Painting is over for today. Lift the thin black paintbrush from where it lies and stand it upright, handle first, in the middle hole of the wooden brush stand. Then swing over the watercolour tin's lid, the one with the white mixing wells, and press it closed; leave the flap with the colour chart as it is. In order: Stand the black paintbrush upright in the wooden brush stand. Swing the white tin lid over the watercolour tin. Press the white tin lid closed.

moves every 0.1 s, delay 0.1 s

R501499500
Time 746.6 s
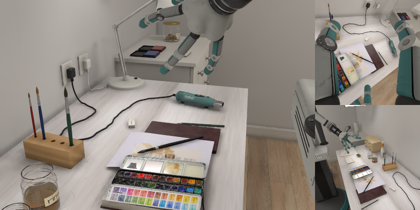C523 R511534429461557572591537520158t500410647i585472647m553573647r447573647l415472647e607430357

Ri502499499l498499499
Ri510497495l490497495
Ri519494489l481494489
Ri518494489l482494489
Ri516495489l484495489
Ri512496491l488496491
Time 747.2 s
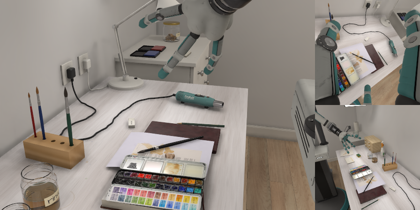C523 R511534429461557572591537520158t500410647i603467637m553573647r447573647l397467637e607430357

Ri507498494l493498494
Ri504499496l496499496
hold
R500503502499502500500t500504500m498497500r502497500
R499509506497504498500t500507500m496494500r504494500
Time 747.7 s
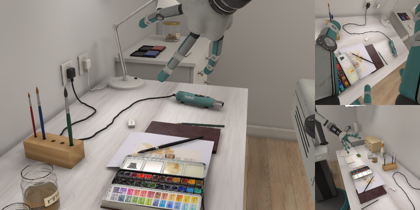C523 R511534429461557572591537520158t500410647i612464629m553573647r447573647l388464629e607430357

R497515509495506497500t500510500m494492500r506492500
R496518511494508497500t500510500m494492500r506492500
R496519512494509497500t500509500m494491500r506491500
R496520512494509497500t500507500m494491500r506491500
R496520512494509497500t500505500m494491500r506491500
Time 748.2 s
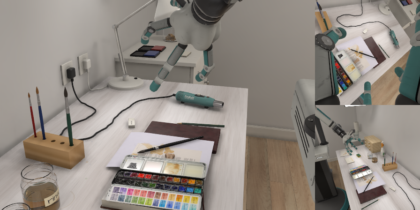C523 R509543434474566571594533504134t500425647i612464629m544560647r456560647l388464629e595431361

R496520512493510498500t500505500m493491500r507491500
R496520512493510498500t500506500m493491500r507491500
R496521512493510498500t500507500m493491500r507491500
R496521512493509499500t500508500m493491500r507491500
R496520512493509499500t500508500m493491500r507491500
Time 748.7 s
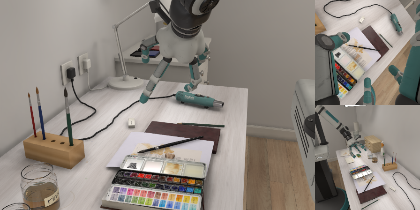C523 R506555441490575565594528482106t500434647i612464629m534547647r466547647l388464629e580435369

R497520512493510499500t500509500m493491500r507491500
R497521512493510499500t500509500m493490497r507490497
R496521512493510500500t500509500m493490493r507490493
R496520511493509501500t500509500m494491491r506491491
R497520511493509501500t500510499m497496494r503496494
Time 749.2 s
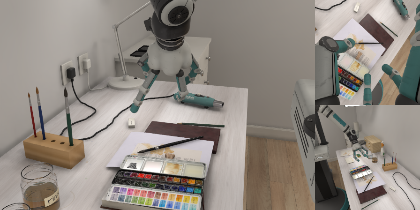C523 R504567447502584555589523462072t500447647i612464629m524533643r476533643l388464629e568442377

R497520511493510501500t500511495m499498496r501498496
R497521511493509501500t500511492
R497521511493509501500t500505498m498498498r502498498
R497520511493509502500t500508500i499500502m495494497r505494497l501500502
R497520510493509502500t500503496i501500500m500500501r500500501l499500500
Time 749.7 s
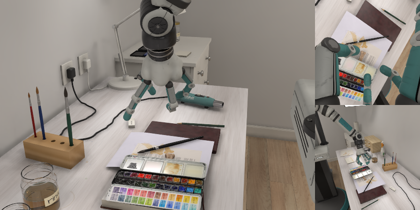C523 R502579453509590542581518444057t500461642i612464629m521528637r479528637l388464629e560450386

R497520510493509502500t500504497i499500502m499498500r501498500l501500502
R497521510492509503500t500507493i494502505m498496498r502496498l506502505
R497521510492509504500t500499498i499500500m502502500r498502500l501500500
R498520510493509504500t500497499i502499498m502503501r498503501l498499498
R498520510493509503500
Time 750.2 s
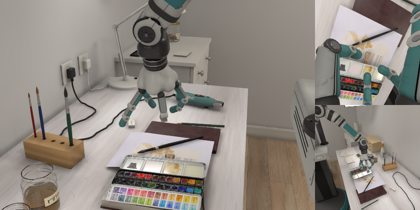C523 R500591458510596527569513429048t500468636i610464632m519526636r481526636l390464632e554460396

R498521509493509503500
R498521509493508504500
R498520509492508505500
R498520509493508505500
R498519508494508505500
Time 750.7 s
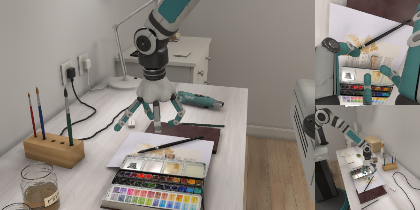C523 R498603463507599511556506417055t500464637i613463629m521528637r479528637l387463629e551470405

R499517506494507504500
R499514505495506504500
R499512504496505503500
R499509504497504503500
R500506502498502502500
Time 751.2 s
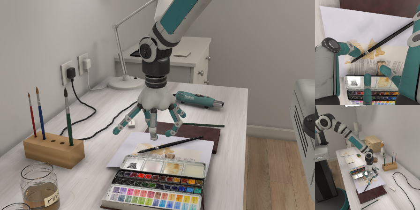C523 R497612466502600501545500411055t500464637i613463629m521529637r479528637l387463629e550479412

hold
hold
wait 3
R502498498
hold
R501498498
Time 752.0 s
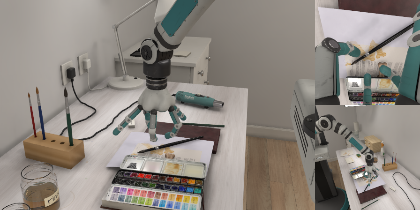C523 R497613467500600500544500410055t500464637i613463629m521529637r479528637l387463629e551481413

hold
hold
R500505499t500502498m499499498r501499498
R499511498t500507495m497496495r503496495
R499515497t500510496m495493496r505493496
R500515498t500510497m494492497r506492497
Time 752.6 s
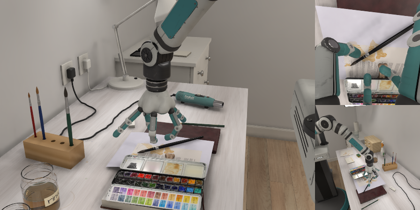C523 R497615466500600500544500410051t500467635i613463629m520527635r480527635l387463629e550482414

R500515498m494492499r506492499
R500514498m497496500r503496500
R500511498t500502500m497496500r503496500
R501509499t500504500m498497500r502497500
R500506499t500502499i499501501m499499499r501499499l501501501
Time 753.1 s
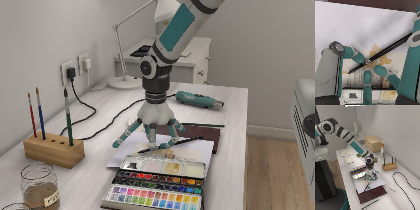C523 R496623466500600500544500410030t500477632i613463629m513518633r487518633l387463629e548488415

R501505499t500506497i496502504m497496497r503496497l504502504
Rt500501500i499500500m499499500r501499500l501500500
Rt500502499i499500501m498498499r502498499l501500501
Rt500499502i502499498m501501502r499501502l498499498
R500499499
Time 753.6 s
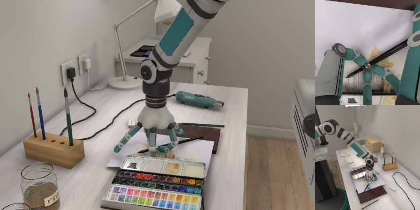C523 R497626466500600500544500410021t500481631i612464630m511515632r489515632l388464630e548490415

Rm500500501r500500501
Rt500504500m497496500r503496500
Rt500505500
Rt500505500m497496500r503496500
Rt500505500m497496500r503496500
Rt500505500m497496500r503496500
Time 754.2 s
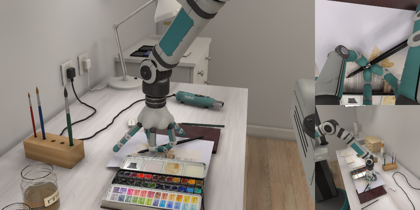C523 R496626466500600500544500410012t500486632i613463629m508512633r492512633l387463629e547490415

Rt500505500m497496500r503496500
Rt500499500m500500499r503496500
Rt500503498i499500501m498498498r502498498l501500501
Rt500505497i494502505m497496497r503496497l506502505
R501499500
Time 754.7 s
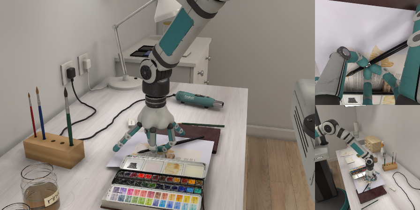C523 R496626466500600500544500410007t500488633i613463629m507510633r494509633l387463629e547490415

R501495499i494502505l506502505
R501491499500500501500t500504497i494502505l506502505
R501488499501500501500i494502505l506502505
R501485499501500501500i494502504l506502504
R499478498503502502500i494502504l506502504
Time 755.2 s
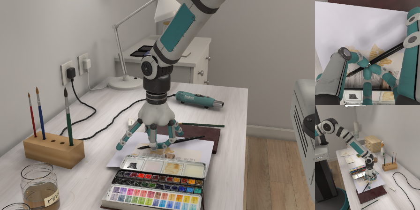C523 R497622466499600501544501410006t500489633i603466637m507509633r494509633l397466637e548487415

R497472498506504504500i494502504l506502504
R493465497508506507500i494502504l506502504
R489461497510507510500
R485461497510508512500
R484464497509508513500
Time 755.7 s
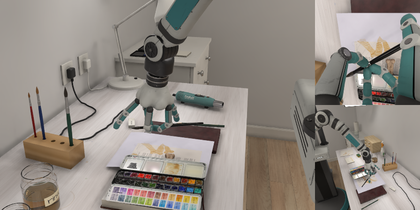C523 R492605465487598515534518408006t500489633i595469642m507509633r494509633l405469642e552472408

R484466497509508513500
R484468496508507514500
R483470496507507515500
R483472497506507516500
R482474497505506517500
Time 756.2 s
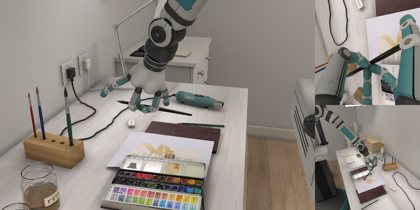C523 R482588465466588532513538409006t500489633i595469643m507509633r494508633l405469643e557459399

R482475498504506517500
R481476498503506517500
R480478497501504517500
R478480497500503518500
R477481497500503518500
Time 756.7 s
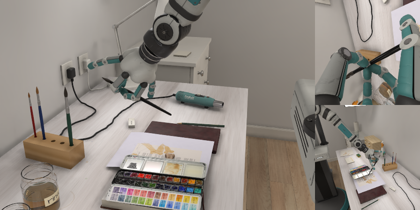C523 R471575464444572541491543410006t500489633i595469643m507509633r494508633l405469643e560455395

R477483497499503518500
R477483497498502519500
R476485498497501519500
R474486498497500518500
R473488497496499518500
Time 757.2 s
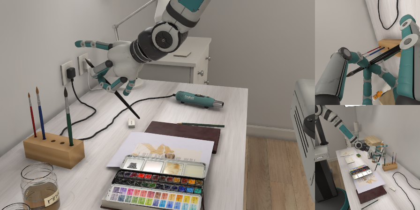C523 R457566463425551541474534410006t500489633i595469643m507509633r494508633l405469643e558456395

R473489497496499518500
R472491498495498518500
R471492498495497517500
R470493497495496517500
R468494497495496517500
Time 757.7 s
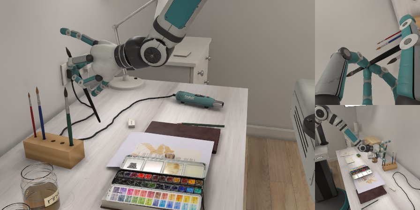C523 R440561462410528535469516406006t500489633i594469643m507509633r494508633l405469643e551465399

R468495497496495517500
R469496497497494516500
R473497497497495514500
R477497498498496511500
R487497499500497506500
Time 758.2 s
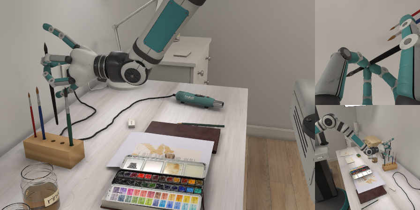C523 R423558460403504525475501403006t500489633i594469643m507509633r494508633l405469643e542481403

R497498499500499503500
R502498499500500501500
hold
R501500499
R501508499501499499500
